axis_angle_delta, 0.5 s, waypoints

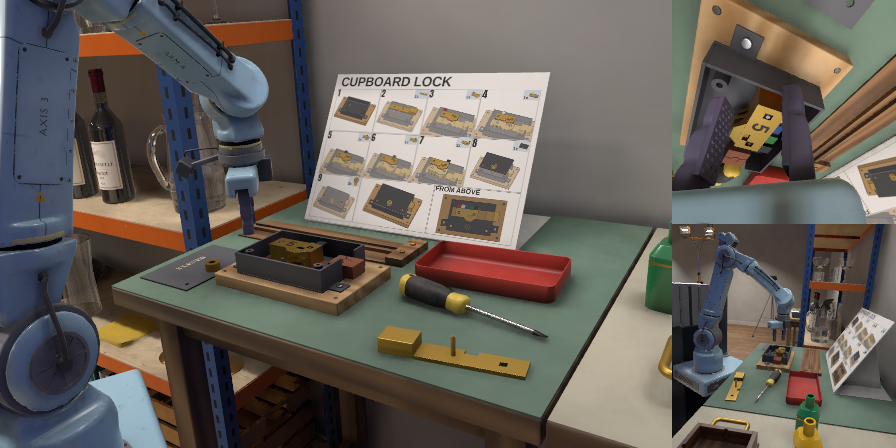R 383 201 89, 0 0 -100, 36 93 0, 39. Base. Camera 124 -684 375, 40 86 -32, 90 -44 -7

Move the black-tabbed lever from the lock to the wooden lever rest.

position: 5.0 -3.7 0.3; rotation: 0.00 0.00 -1.00 37.3
base: 0.0 0.0 0.0
